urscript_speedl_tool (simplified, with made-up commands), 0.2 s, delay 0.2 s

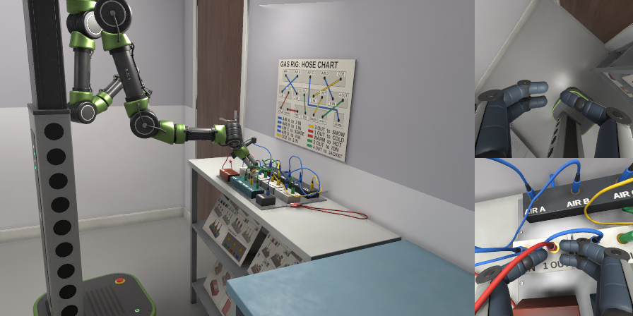R 84 438 1566, 53 80 28, 38 7 -92, 16, tips 0 -18 130, 12 16 131, -12 15 130. L -497 276 1942, -9 94 33, 86 24 -44, 16, tips 0 17 130, 12 -16 131, -12 -16 130. Base. Camera 1334, 1 24 97, 100 -3 0

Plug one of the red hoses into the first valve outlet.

right: speedl(in_tool([0.007, 0.008, -0.043, 0.08, 0.14, 0.05]), a=5)
right: rq_move(220)
right: set_thumb([0.000, 0.011, -0.003])
right: set_index([0.000, 0.000, 0.000])
right: set_middle([0.000, 0.000, 0.000])
left: speedl(in_tool([0.000, 0.000, 0.000, 0.00, 0.00, 0.00]), a=5)
left: rq_move(222)
left: set_thumb([0.000, 0.000, 0.000])
left: set_index([0.000, 0.000, 0.000])
left: set_middle([0.000, 0.000, 0.000])
set_base([0.000, 0.000, 0.00])
